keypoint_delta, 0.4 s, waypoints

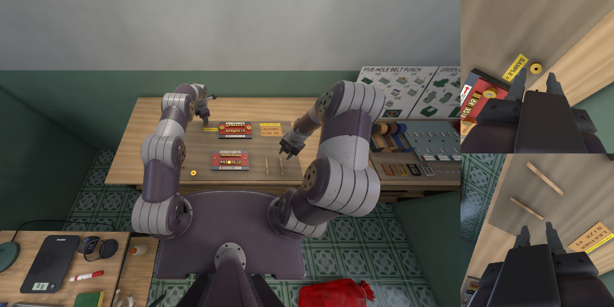R 281 694 364, 0 100 0, -71 0 71, 35. L -161 727 618, -5 99 9, -52 -11 85, 44. Base. Head 0 62. Camera 793, 0 88 47, 100 0 0

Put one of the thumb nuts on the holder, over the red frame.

R500500500 L499537501500499499501499499 B500500500 E500499
